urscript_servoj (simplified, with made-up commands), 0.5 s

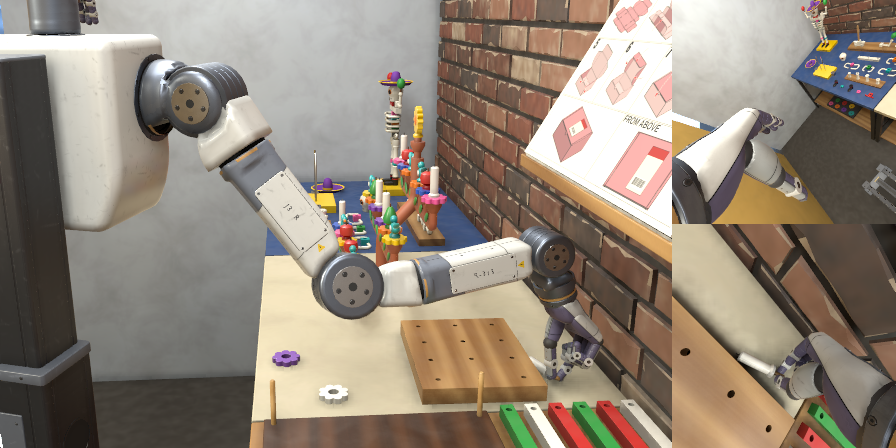R joints 0 34 59 68 15 -79 -3, 255 -747 19, -20 23 -95, 49 -82 -30, 0, tips 15 39 124, 16 56 125, 6 44 71, -10 40 63, -21 39 57. L joints 120 54 -78 92 86 -97 37, 548 300 587, 0 0 -100, -100 0 0, 96, tips 15 12 123, 21 -106 124, 4 -106 125, -13 -107 122, -28 -104 102. Torso joints 759. Base. Camera -920 -696 601, 93 26 -28, 27 -96 -1
right: servoj([0.0044, 0.6010, 1.0283, 1.1915, 0.2588, -1.3745, -0.0538])
right: rq_move(255)
right: set_thumb([0.015, 0.039, 0.124])
right: set_index([0.016, 0.056, 0.125])
right: set_middle([0.006, 0.044, 0.071])
right: set_ring([-0.010, 0.040, 0.063])
right: set_little([-0.021, 0.039, 0.057])
left: servoj([2.0976, 0.9446, -1.3528, 1.5987, 1.5033, -1.6923, 0.6446])
left: rq_move(0)
left: set_thumb([0.015, 0.012, 0.123])
left: set_index([0.021, -0.106, 0.124])
left: set_middle([0.004, -0.106, 0.125])
left: set_ring([-0.013, -0.107, 0.122])
left: set_little([-0.028, -0.104, 0.102])
set_torso([0.759])
set_base([0.000, 0.000, 0.0000])

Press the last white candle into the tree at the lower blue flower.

right: servoj([-0.0313, 0.5297, 1.0706, 1.2721, 0.2587, -1.1843, -0.0638])
right: set_thumb([0.016, 0.047, 0.121])
right: set_index([0.017, 0.048, 0.122])
right: set_middle([0.006, 0.044, 0.066])
right: set_ring([-0.010, 0.041, 0.058])
right: set_little([-0.021, 0.039, 0.054])
set_base([0.000, 0.000, 0.0003])
